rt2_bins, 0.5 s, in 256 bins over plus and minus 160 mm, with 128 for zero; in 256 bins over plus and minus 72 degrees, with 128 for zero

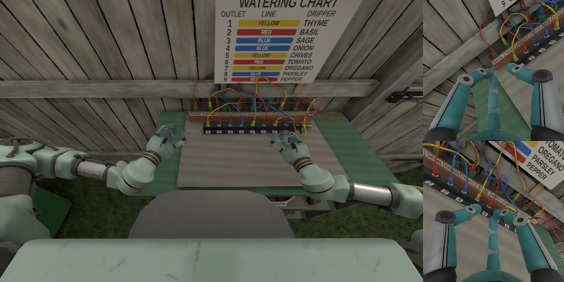R 481 -300 162, 97 10 -22, 10 -99 0, 17, tips 0 -34 147, 8 4 147, -6 4 146. L 479 146 201, 94 -29 -21, -29 -96 0, 18, tips 0 34 146, 8 -4 147, -6 -4 146. Base. Head 0 53. Camera 99 -1 632, 60 0 -80, 0 -100 0

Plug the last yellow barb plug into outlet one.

1 128 128 128 128 128 128 227 128 128 128 128 128 128 128 128 128 128 128 128 128 128 128 225 128 128 128 128 128 128 128 128 128 128 128 128 128 128
